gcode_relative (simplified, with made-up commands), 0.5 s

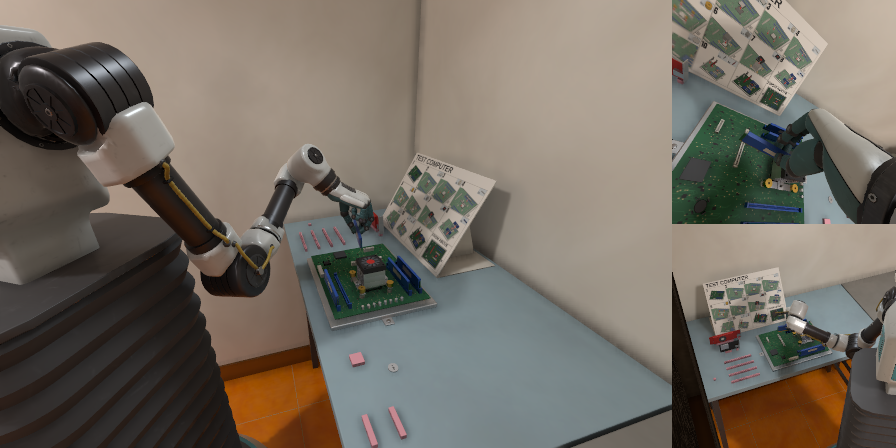R 450 -393 160, 2 -7 -100, 33 -94 7, 2, tips 14 37 124, 23 54 126, 6 55 125, -10 43 56, -22 42 51. Base. Camera -281 -579 510, 87 29 -41, 30 -95 -6

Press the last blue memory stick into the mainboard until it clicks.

G91 G1 X-85.2 Y14.2 Z-55.2 A-0.1 B-0.3 C10.4 S0.0
